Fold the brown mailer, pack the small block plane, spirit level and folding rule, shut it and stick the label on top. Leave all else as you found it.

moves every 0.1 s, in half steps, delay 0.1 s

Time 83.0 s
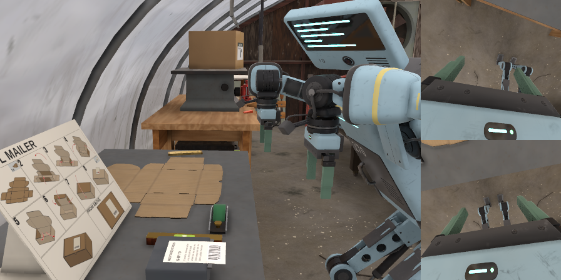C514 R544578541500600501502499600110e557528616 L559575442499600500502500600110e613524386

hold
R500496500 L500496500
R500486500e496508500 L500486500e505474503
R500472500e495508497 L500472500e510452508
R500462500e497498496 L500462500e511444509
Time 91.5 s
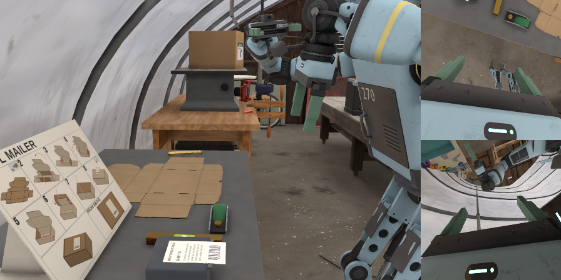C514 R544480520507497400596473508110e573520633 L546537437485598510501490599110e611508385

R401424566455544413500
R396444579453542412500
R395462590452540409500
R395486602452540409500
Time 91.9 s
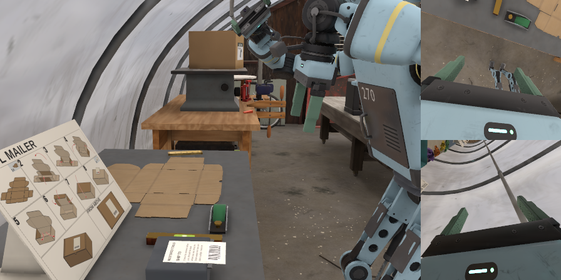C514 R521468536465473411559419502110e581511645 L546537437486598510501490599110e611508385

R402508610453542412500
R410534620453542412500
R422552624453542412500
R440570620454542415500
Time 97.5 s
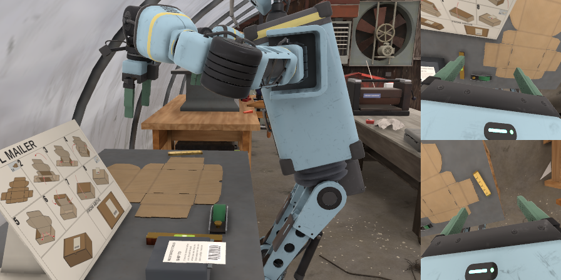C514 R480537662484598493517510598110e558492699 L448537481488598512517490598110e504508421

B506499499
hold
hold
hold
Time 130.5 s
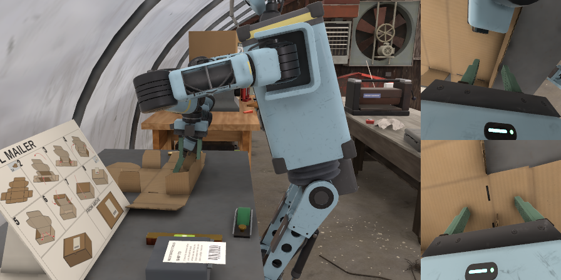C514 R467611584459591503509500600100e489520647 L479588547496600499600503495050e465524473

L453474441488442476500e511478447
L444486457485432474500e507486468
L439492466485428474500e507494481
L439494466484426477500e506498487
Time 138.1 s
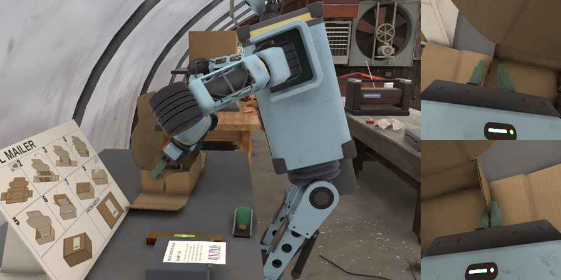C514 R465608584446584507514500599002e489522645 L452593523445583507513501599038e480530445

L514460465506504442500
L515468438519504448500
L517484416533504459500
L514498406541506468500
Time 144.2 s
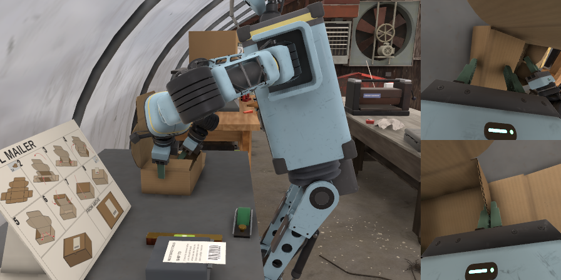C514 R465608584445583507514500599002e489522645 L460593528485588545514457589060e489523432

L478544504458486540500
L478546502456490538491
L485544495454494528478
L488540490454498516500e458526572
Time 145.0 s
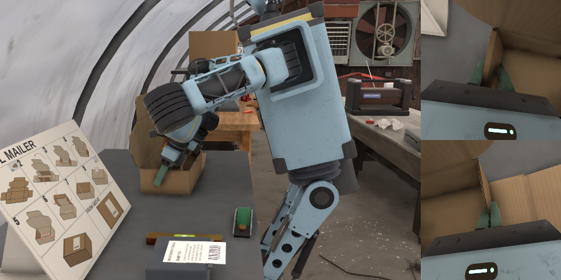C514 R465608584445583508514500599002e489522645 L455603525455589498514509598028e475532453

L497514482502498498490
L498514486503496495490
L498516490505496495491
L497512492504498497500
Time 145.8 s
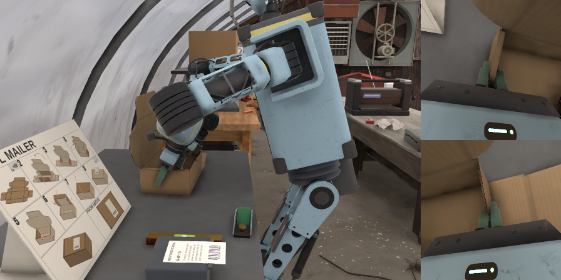C514 R465608584445583508514500599002e489522645 L455604524456590507514499599010e479532446

L498520498
L498528498
L498534498
L498536498
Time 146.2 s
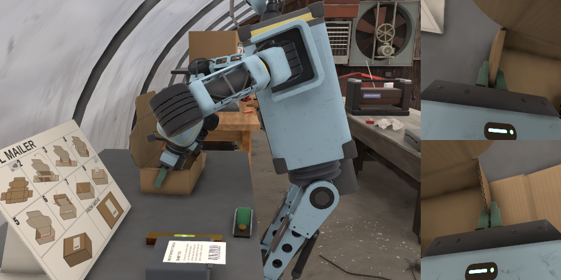C514 R465608584445583508514500599002e489522645 L455607524456590506514500599010e479533447

L498532500
L500528500
L500528500
L498524500500502498495
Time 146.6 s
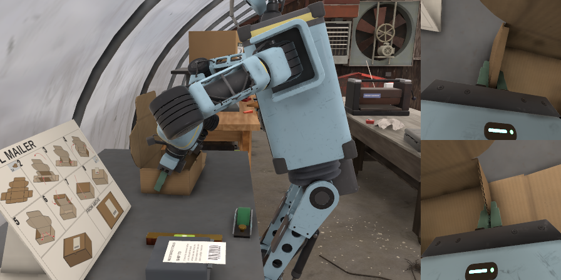C514 R465608584445583508514500599002e489522645 L455608524456590506514500599010e479534448

L498512500500502498495
R500518500 L500500500502500500495e500494498
R503518495500498502500 L505498495
R509518492500496502500 L513498492502498500500
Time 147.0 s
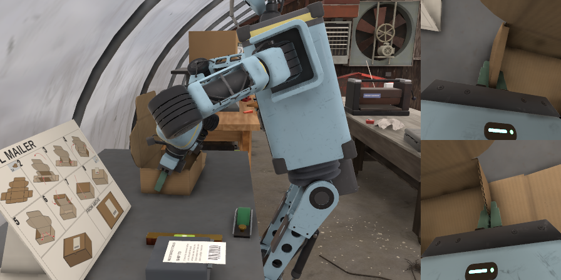C514 R465608584445583507513501599002e489522645 L455608523457590506513500599009e479533447

R516518485502494502500 L523500484502496500500
R521518480501494504500 L529498479500496500500
R519518482501494504500 L525498481500496500500
R514518487 L518500487502498500500
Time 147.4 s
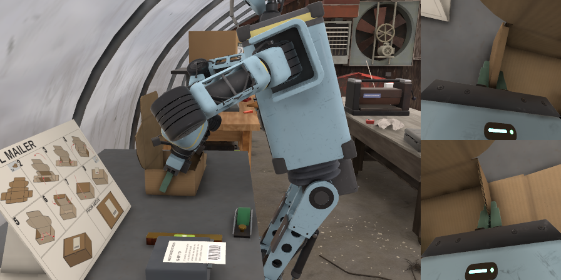C514 R468608581445583504509501600002e488523644 L461607519457590503509501600009e482534445

R509518494503498504500 L509500492
L504500497502500500500
hold
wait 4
L502500500
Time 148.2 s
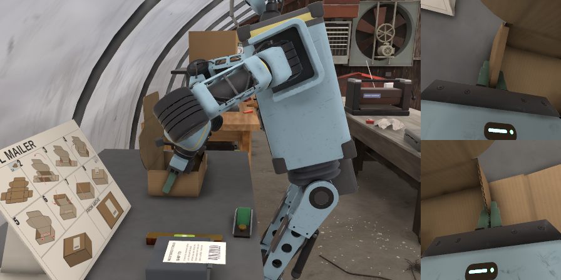C514 R469608580445583504508500600002e488523643 L462608518457590503508500600009e483534444

hold
hold
R504518501
hold
R500500500500500500500
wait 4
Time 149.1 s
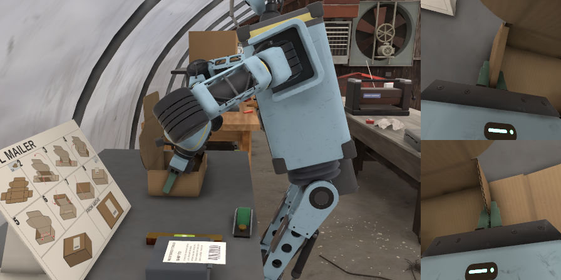C514 R469608580445583504508501600002e488523643 L462607518456590503508500600009e483534443

R500502500500500500528 L502510502
R500498500 L500516502
R500484500501500492500 L500514500500500500500
R498464502501500482500
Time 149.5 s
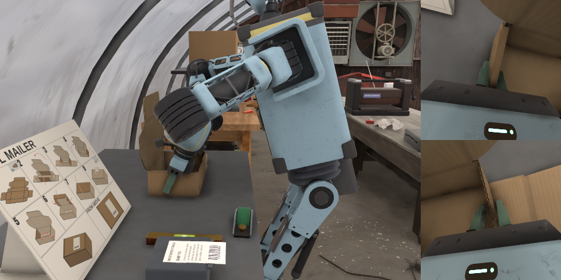C514 R469606580447584504508500600030e488521643 L462608518457590503508500600009e483534444

R493432505499500472500e500428524
R494414509494498467520e509414539
R506426535482496467500e536434585
R522454565468496469500e570466630
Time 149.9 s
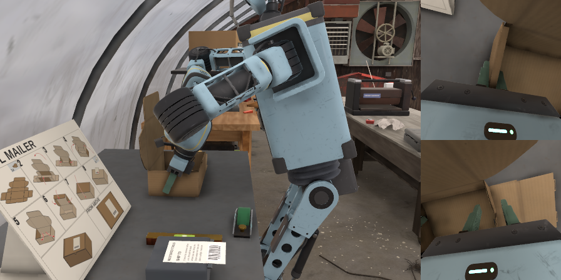C514 R468590583467594498507504600050e491506654 L462608518457590504508500600009e483534444

R531480584457496475500e600492649
R530494588454494480500
R526506577456494483500
R516510564459494489500
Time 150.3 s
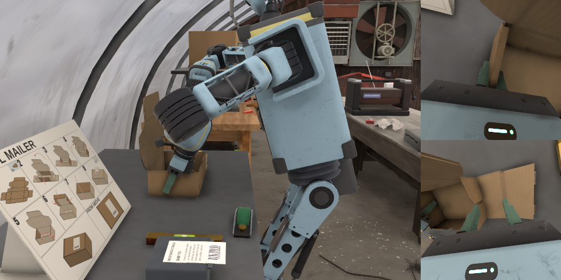C514 R475588601482592466506535593050e515507684 L462608518457590503508500600009e483534444

R511516559460494491500
R506516558460494491500
R506518556460492493500e579554535
R508520554462492495500e571564524
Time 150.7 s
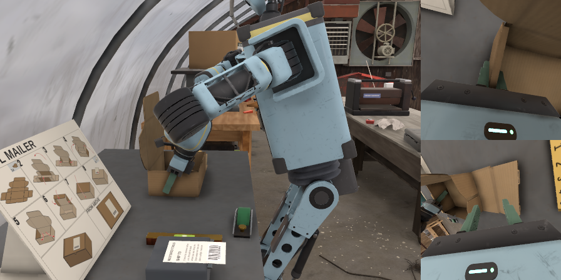C514 R477592616491577437505564577050e534515694 L462608518457590503508500600009e483534444

R506532544467494496500
R503548530473496497500
R500556512485498497500
R500554498496498499500
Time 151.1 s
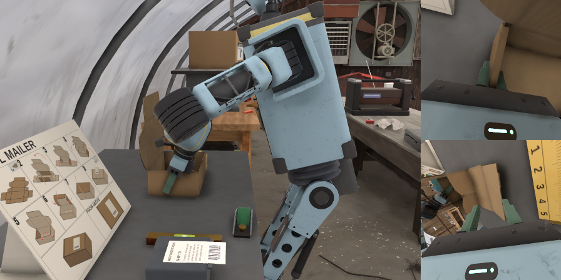C514 R478601621494566425506575566050e539526695 L462608518457590503508500600009e483535444

R498532476
R496510456500500500475
R497492458
R497484472502500500460
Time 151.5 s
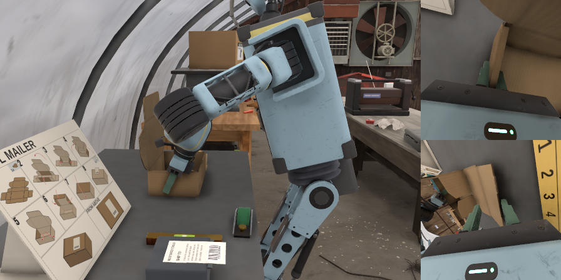C514 R477604615494566425505575566031e536529692 L462608518457590503508500600009e483535444

R498488486500500500469
hold
R500500498500500500500
hold
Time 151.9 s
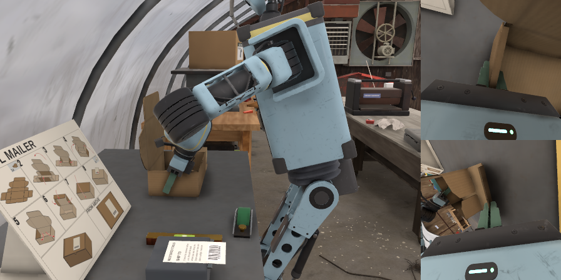C514 R477602613494566425505575566002e535529692 L462608519457590503508500600009e483535444

hold
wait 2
R498502502
R496502503
hold
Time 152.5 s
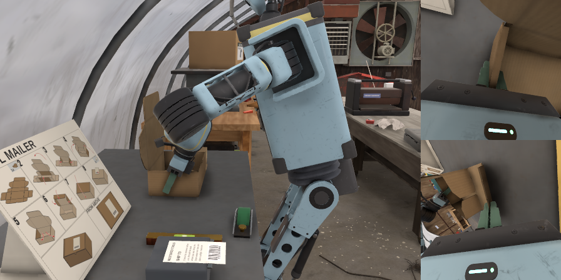C514 R477602613494566425505576565002e535529692 L462608519457590503508500600009e483535444

hold
R497476496506500501500e492474503
R498450488514500500500
R497432472524500500500
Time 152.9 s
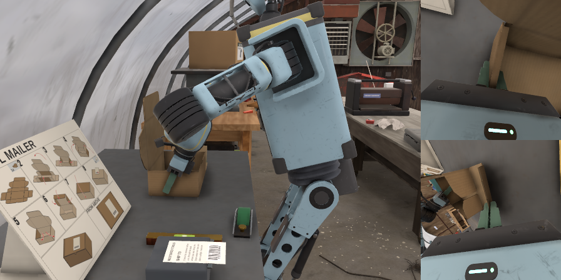C514 R477597612495569428506572569002e534523693 L462608519457590503508500600009e483535444

R496424454532500498500
R492424430536498498500
R491434414540498497500
R493452406542500497500
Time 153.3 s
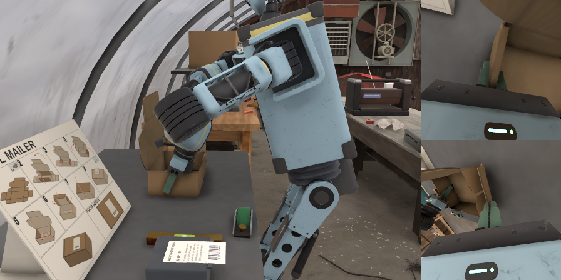C514 R476581599496587451507550587002e518508686 L462608519457590503508500600009e483535444

R494468408538500497514e390434394
R495484440524500500500
R498496478
hold
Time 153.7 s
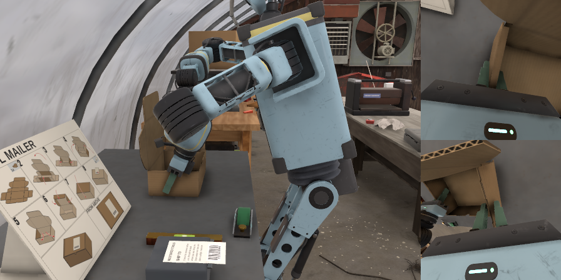C514 R475577586497595469508531595016e503498670 L462608519457590504508500600009e483534444

R501500504496498499524
R501494516484498501500
R502490536470500501500
R506498568460500503500
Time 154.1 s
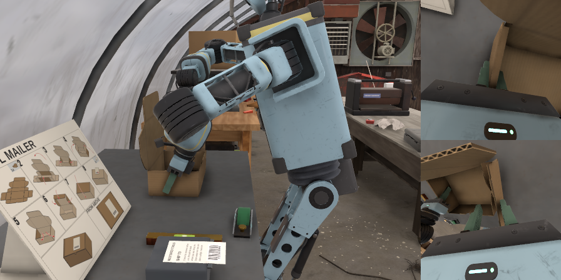C514 R475576590497590458507543590040e510502679 L462608519457590504508500600009e483534444

R506508592458500503500
R505526599458500501500
R506540590460500503500
R504556581464500504500
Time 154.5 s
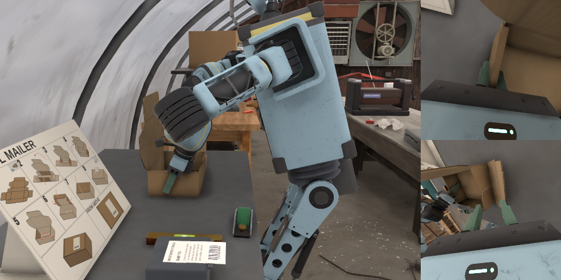C514 R477581611495573432506569573040e535515695 L462608519457590503508500600009e483534444

R502566571470498503504
R501572542476498502500e514546498
R499568506484500501509e492540489
R497546460492500501500e473532485
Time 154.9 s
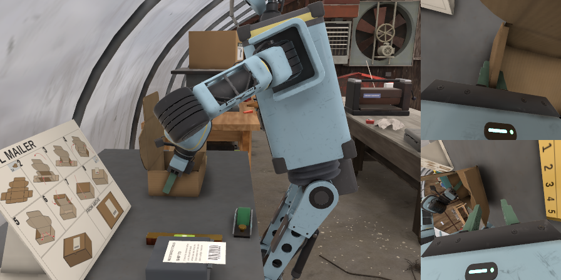C514 R477597619494558419505581558053e540526695 L462608519457590503508500600009e483534444

R494520420498500500504e460520481
R493506404e451512476
R491494404e446504473
R492488410502500502500e444494473
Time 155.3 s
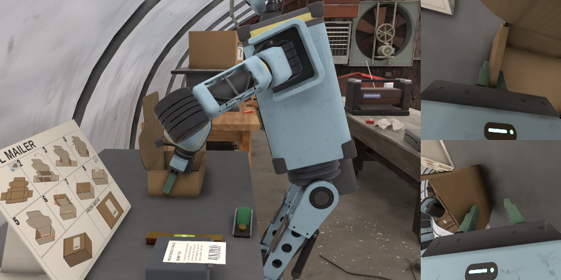C514 R476598601494558419505582558056e530529690 L462608519457590503508500600009e483534444

R493482416506500501500
R494478422516500497500
R496478430524500498503
R495484452522502500500
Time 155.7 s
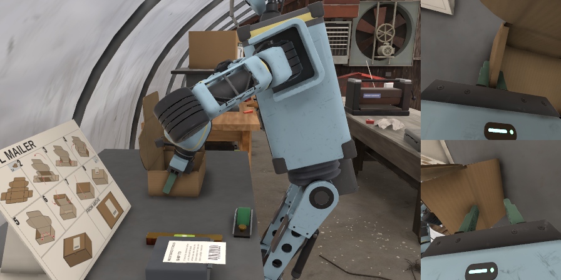C514 R475594584494566425505575566056e514519682 L462608519457590504508500600009e483534443

R495492474517502503500
R496500480515502503500e446428449
R495502483514504501500
R497502484514504501500e460442446
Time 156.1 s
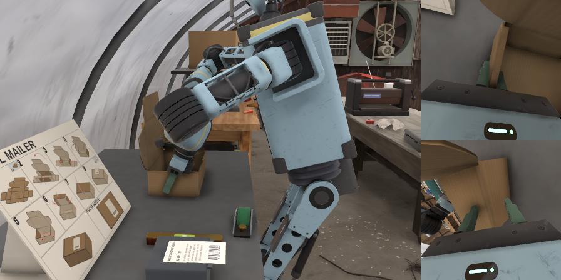C514 R474592580491574434505567574059e502503671 L462608518457590503508501600009e483535444

R496502487514504501500e481478471
R494502489515504503500e489502486
R492502489515506503500
R490508488519506507500
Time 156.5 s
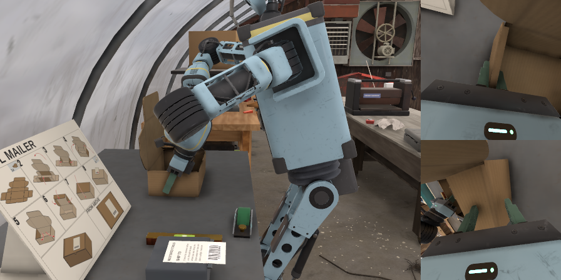C514 R474592577488581442506559581059e499500667 L462608518457590503508501600009e483535444

R484516489531510515500e485540484
R482522491538514522500e479550471
R479530494543516527500e467550449
R475540496548514530488
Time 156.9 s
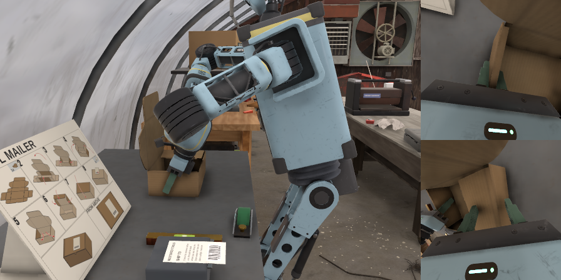C514 R471596575471590467506536593060e494508660 L462608518457590503508500600009e483535444

R480546502552510527500
R487542506552506519483
R492536514548504510500
R497528517545500500490e479502418
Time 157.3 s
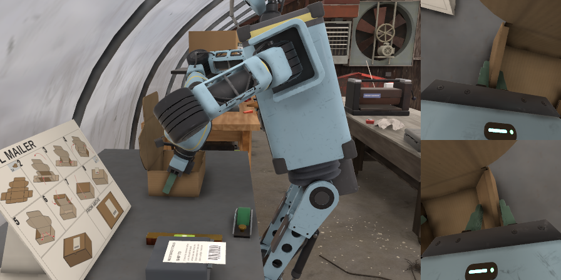C514 R468604577456590503508500600035e486513639 L462608518457590503507501600009e483535444

R500520524534500496490e489496449
R500512520516500497490
R500510522506502497490
R500510520498502498490
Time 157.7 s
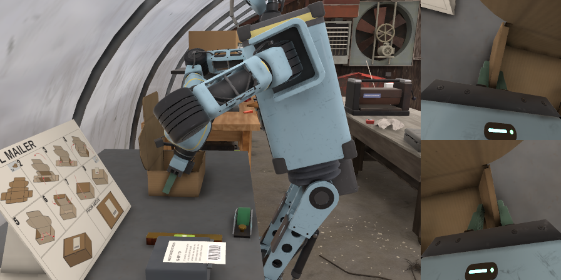C514 R468605578456589510507492599027e485512636 L462608518457590503507500600009e483535444

R499512516493502497490
R500512512491502497490
R500514510496502499490
R500514510502502498492
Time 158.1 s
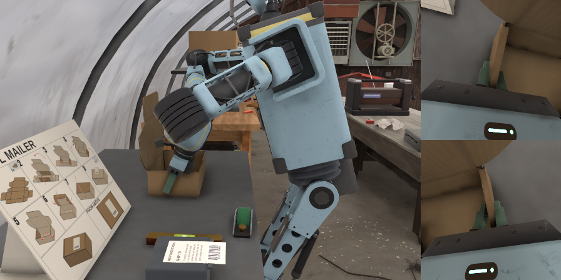C514 R468604579455589502507502600015e487513643 L462608518457590503507500600009e483534444

R499514508
hold
hold
R499514506504500497496
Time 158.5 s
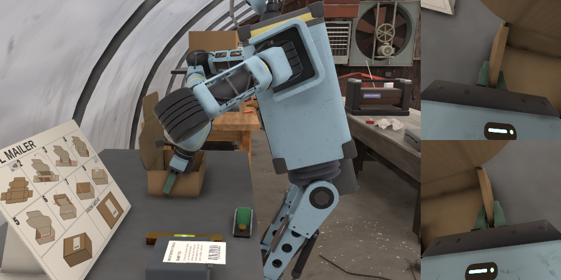C514 R468604579455589502507501600013e487513642 L462608518457590503507500600009e483534444

R499514506504500497535
R497510496502500498500
R496504478498500498518e495502481
R497496484510500498500
R501504508528500497465
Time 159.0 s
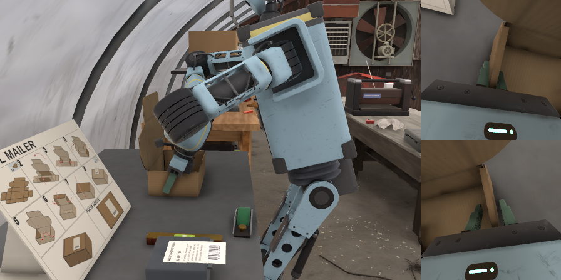C514 R468605577456590505507498600035e485513638 L462608518457590503507500600009e483535444

R504508520528500497500
R502506510514500498500
R501506504502500498500
R501506504494502499494
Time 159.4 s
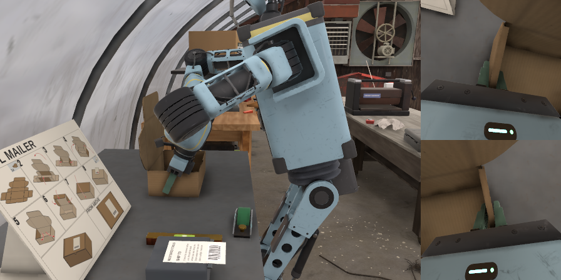C514 R468605580456589511507491599013e485512637 L462608518457590503508501600009e483534444

R501506504492502499500
R501506504490502500500e505502517
R499506504494502499500
R499504504500502498500
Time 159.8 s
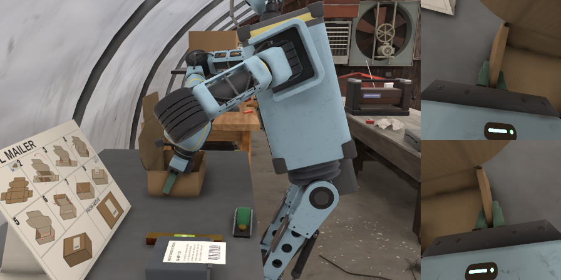C514 R468606580456590503507500600009e486513642 L462608518457590503508500600009e483534444

hold
hold
R500512502
R501520504
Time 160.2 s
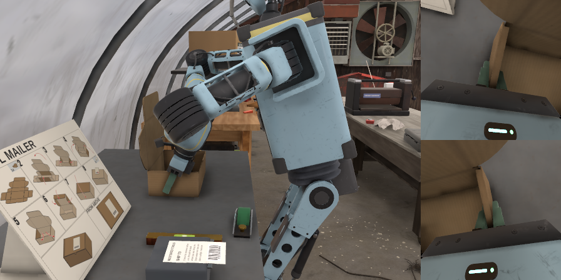C514 R468606580456590503507500600009e486513641 L462608518457590503508500600009e483534444

R501528504
R501532504
R498530502
R499530504
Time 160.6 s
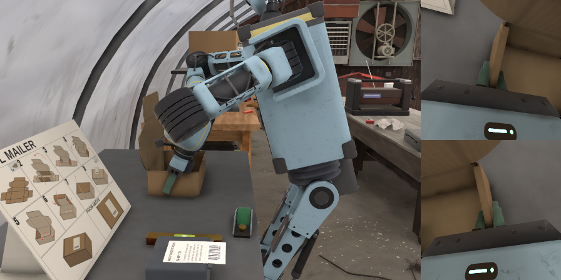C514 R468608580456590503508500600010e487515641 L462608518457590503508500600009e483534444

R499528504
hold
hold
hold
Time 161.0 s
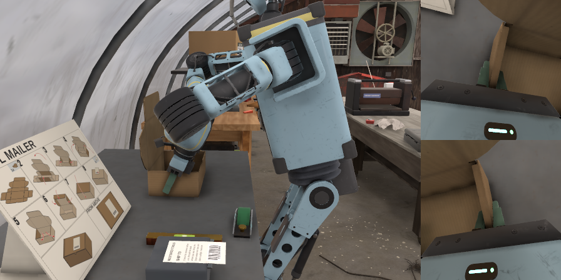C514 R468609580458591503508500600010e487515641 L462608518457590503508500600009e483534444

R497512505500500502524 L500504502502500502525
R497500505 L498498502
R496496503 L498496500
R496494503 L498492498
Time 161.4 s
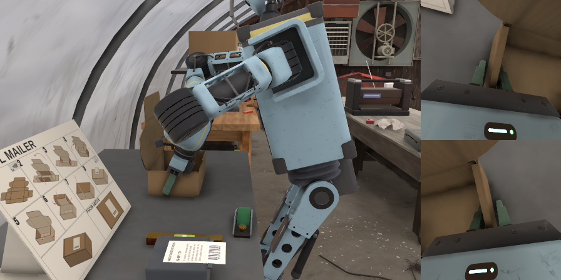C514 R468608580458591504508500600034e487515642 L462607519458591504508499600034e483534443

R500470500e500474502 L500466498
R500438500e501448506 L500434500
R500412500e504432513 L500408500498502500500
R501402506500500500532e510426523 L502398498498510498540
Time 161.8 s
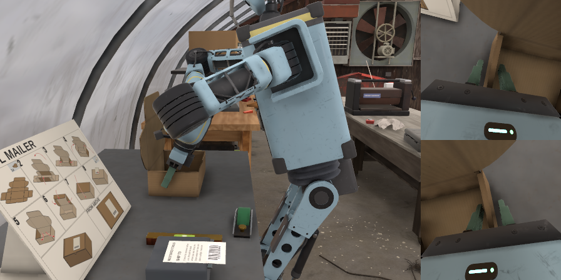C514 R468596580457590503508500600034e487505644 L462594519457590504508500600034e482528441

R497418531499498494500e522432545 L508410488496530491540
R494448560500498488500e535448569 L519434480495552485540
R491484585500496486500e545472583 L522450478495562483527
R488512604499496484500e552488588 L520458478493562483500
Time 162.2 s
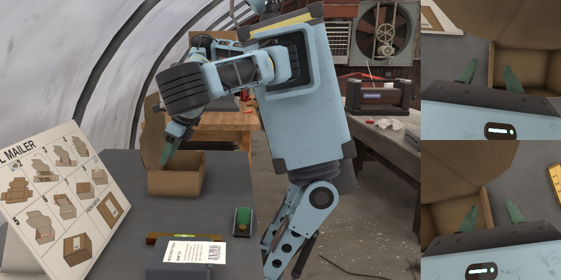C514 R467583592463593502506500600066e494494657 L466577515468594514541501591078e489515431

R487524612499496484500e559508589 L517468481494550487500
R487526612501496484500e563526588 L512478486496538491500
R487524610501496484500e565538582 L507486493497522494500
R489526610501496482500e563534568
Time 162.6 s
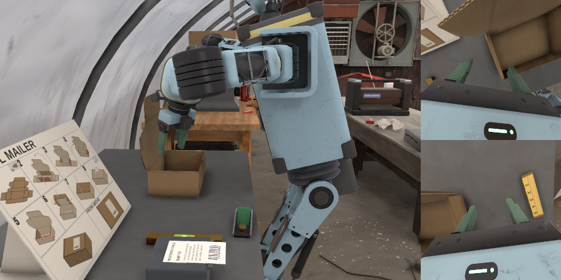C514 R464587614473596501503499600066e508498677 L468572512479596518565500576078e494511427

R489524612501494482500 L500502500
R487522610499494484500e552524543
R489524610499496484500e545528537
R489522610501496484500
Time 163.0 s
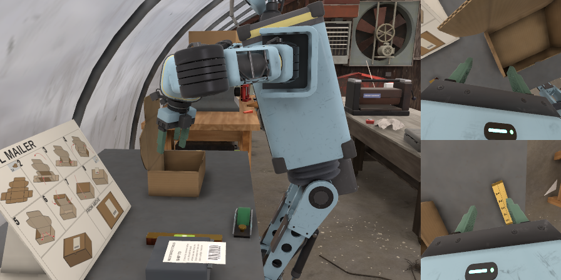C514 R462593638485599500499500600066e520504687 L469572512480596518566500575078e494511427

R489522608501494484500
R488520604500496486500
R489518587500496488500
R493514564501496492500e498506498
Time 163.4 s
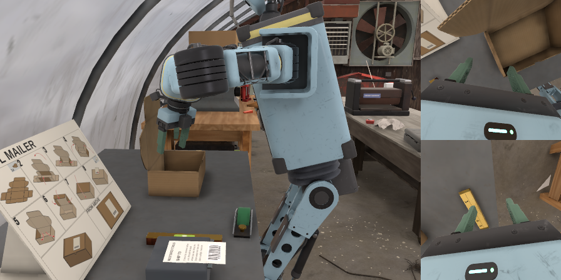C514 R459597662497600499496500600066e524507689 L468572512480596518566500575078e494511427

R496506533501498496500
hold
hold
hold
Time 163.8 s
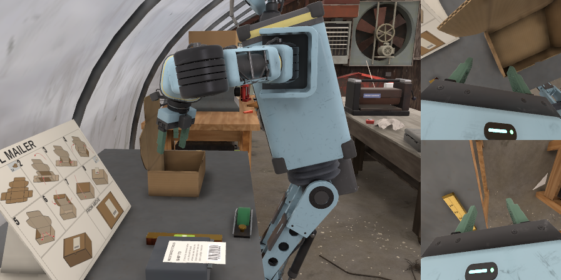C514 R458598668500600500495500600066e523507689 L468572512480596518566500575078e494510427

R500502500 B499500501
B492504505
B478511513
B465518520
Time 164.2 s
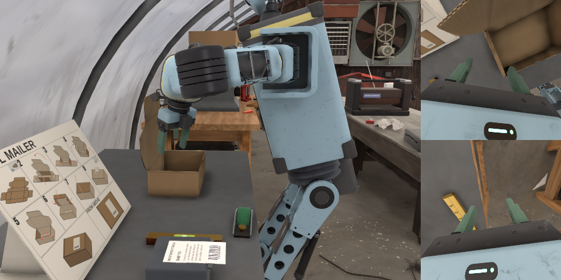C514 R459599666500600500494500600066e524507686 L470572510480596517565500576078e500510423

B458521525
B458521525
B465517520
B479510512
